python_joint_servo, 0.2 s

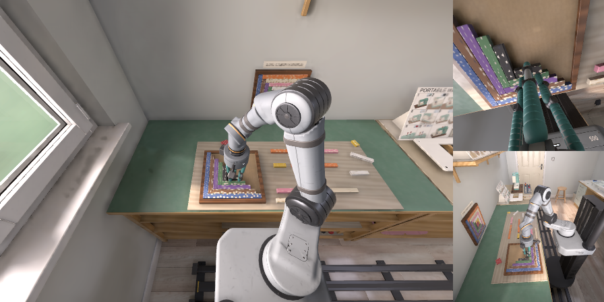R joints 27 -71 20 126 -10 39 4, 406 130 854, 0 0 -100, 50 -87 0, 32. Torso joints 690. Base. Head 0 50. Camera 17 169 1519, 64 0 -77, 0 -100 0
arm.servo_j([0.475, -1.247, 0.353, 2.206, -0.173, 0.681, 0.075])
arm.gripper.move(0.032)
torso.move(0.690)
base.move(0.000, 0.000, 0.000)
head.move(0.001, 0.881)

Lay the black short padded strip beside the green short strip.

arm.servo_j([0.471, -1.259, 0.362, 2.217, -0.166, 0.657, 0.096])
arm.gripper.move(0.025)
